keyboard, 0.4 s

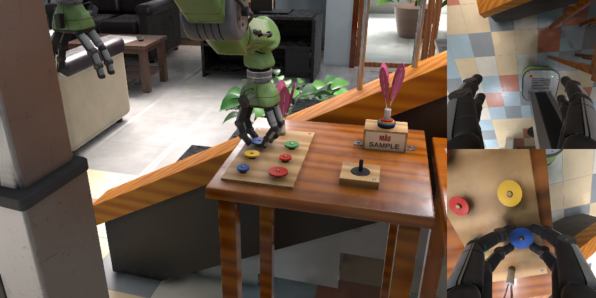R 72 472 1088, 0 100 0, -87 0 50, 26, tips 18 -21 147, 18 22 147, -18 21 147, -18 -21 147. L -353 283 1110, 0 100 0, 91 0 -40, 126, tips 18 74 147, 18 -74 147, -18 -74 147, -18 74 147. Base. Camera 498, -2 42 91, 100 4 0

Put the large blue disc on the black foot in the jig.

R> d21 r37 s19 x15
